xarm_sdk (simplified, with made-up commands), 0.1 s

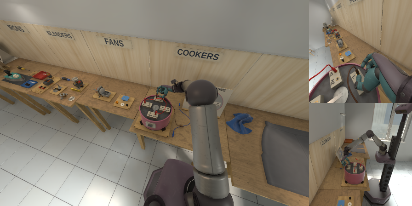R 515 412 192, -58 44 -68, 64 77 -4, 15, tips 18 26 106, 17 68 108, 7 44 68, -10 41 60, -22 40 54. Base. Camera 10 190 795, 55 28 -78, 45 -89 0
arm.set_servo_cartesian([515.3, 411.8, 191.7, -176.5, -47.0, 138.0])
arm.set_gripper_position(134)
arm.move_thumb(17.9, 25.8, 106.4)
arm.move_index(17.4, 67.9, 107.8)
arm.move_middle(6.6, 44.1, 68.0)
arm.move_ring(-9.8, 41.2, 59.9)
arm.move_little(-21.7, 40.2, 54.0)
base.move(0.0, 0.0, 0.0)

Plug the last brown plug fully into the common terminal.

arm.set_servo_cartesian([535.4, 373.2, 207.9, -175.3, -40.4, 135.4])
arm.set_gripper_position(124)
arm.move_thumb(17.3, 26.2, 106.4)
arm.move_index(17.4, 67.2, 107.8)
arm.move_middle(6.6, 44.0, 73.4)
arm.move_ring(-9.8, 41.9, 63.2)
arm.move_little(-21.6, 38.9, 59.3)
base.move(0.0, -0.1, 0.0)
